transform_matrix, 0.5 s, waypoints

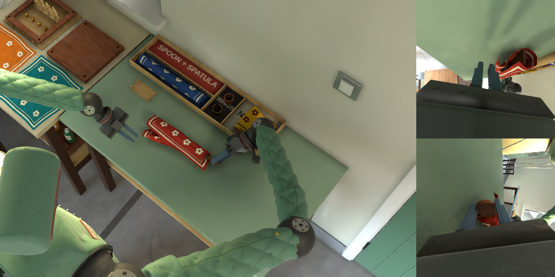R 692 -50 40, -79 37 -48, -51 2 86, 40. L 566 252 45, 22 -69 -68, 95 0 31, 12. Base. Camera 16 -562 1809, 36 30 -88, 64 -77 0
right matrix: -0.329 -0.513 -0.793 0.692 -0.928 0.019 0.373 -0.050 -0.177 0.858 -0.482 0.040; gripper: 0.040
left matrix: 0.210 0.952 0.224 0.566 0.720 0.004 -0.694 0.252 -0.661 0.306 -0.685 0.045; gripper: 0.012
base: 0.000 0.000 0.000

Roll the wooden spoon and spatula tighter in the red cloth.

right matrix: -0.331 -0.513 -0.792 0.692 -0.928 0.023 0.373 -0.050 -0.173 0.858 -0.484 0.039; gripper: 0.030
left matrix: 0.315 0.842 0.437 0.567 0.808 0.004 -0.589 0.211 -0.498 0.539 -0.679 0.050; gripper: 0.015
